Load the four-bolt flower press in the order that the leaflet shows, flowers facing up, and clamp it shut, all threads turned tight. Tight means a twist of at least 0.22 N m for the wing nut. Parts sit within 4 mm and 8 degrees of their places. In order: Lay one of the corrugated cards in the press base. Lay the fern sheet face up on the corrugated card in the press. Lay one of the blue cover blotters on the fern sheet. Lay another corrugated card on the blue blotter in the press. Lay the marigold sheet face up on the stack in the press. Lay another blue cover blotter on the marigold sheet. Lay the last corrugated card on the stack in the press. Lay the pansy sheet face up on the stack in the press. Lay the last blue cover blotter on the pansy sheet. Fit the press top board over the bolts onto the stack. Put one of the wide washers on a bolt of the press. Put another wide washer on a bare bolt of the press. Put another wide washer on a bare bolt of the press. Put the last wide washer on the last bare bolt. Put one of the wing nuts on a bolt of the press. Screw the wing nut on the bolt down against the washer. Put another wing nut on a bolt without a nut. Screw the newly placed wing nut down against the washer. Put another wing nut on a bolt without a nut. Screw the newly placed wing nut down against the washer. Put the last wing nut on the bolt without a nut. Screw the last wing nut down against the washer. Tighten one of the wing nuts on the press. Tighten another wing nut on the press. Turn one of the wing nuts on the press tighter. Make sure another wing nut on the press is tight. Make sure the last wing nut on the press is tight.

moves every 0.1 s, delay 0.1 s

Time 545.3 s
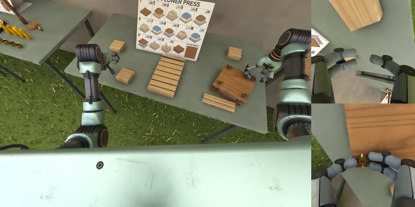C563 R632640358500600499419500559021t500480629i512518630m488518631e610595283 L437633377498582558420534450024t500522629i512480631m488480630e440621272

hold
Rt500504500i500496500m500496500
R499498499501501500500t500505500i500495500m500495500
R499498499501502500500m500495500
R499498499500502500500t500504501i500495501m500495500
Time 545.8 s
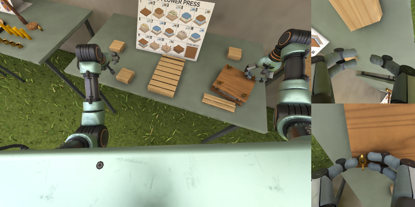C563 R632640358500600500420500560016t500483629i512515630m488516631e610596282 L437633377498582558420534450024t500522629i512480631m488480630e440621272

Rt500500501i500495501m500495500
R499499500500501500500t500498500i500495500m500495500
R499499499i500494500m500495500
R499499499500504500500i500494500m500495500
